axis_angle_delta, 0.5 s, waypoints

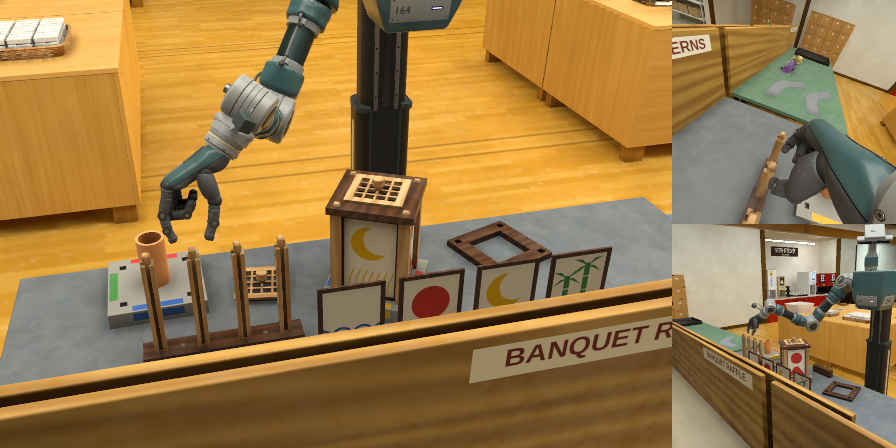R 572 -511 231, 36 -5 -93, -2 -100 5, 25, tips 15 19 125, 15 75 125, 6 43 74, -10 40 66, -21 39 60. Base. Camera 1522 -503 800, -83 20 -51, 23 97 0

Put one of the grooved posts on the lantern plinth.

position: 0.5 0.0 -2.1; rotation: -0.13 -0.99 0.02 0.5; gripper: 2.2; thumb: 0.0 0.2 0.0; index: 0.0 -0.2 0.0; middle: 0.0 0.0 0.0; ring: 0.0 0.0 0.0; little: 0.0 0.0 0.0
base: 0.0 0.0 0.0
